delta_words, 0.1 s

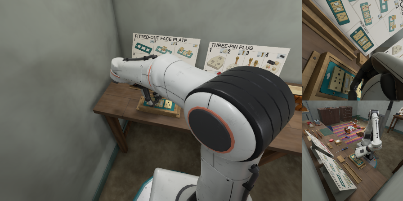R 37 546 456, 33 89 -31, 59 6 80, 0, tips 24 55 155, 26 75 157, 9 62 100, -14 57 89, -30 57 80. Base. Camera 605, 0 75 66, 100 0 0

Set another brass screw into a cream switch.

R down 3t500502499i500498499m500500500r500500500l501500500 B500500500
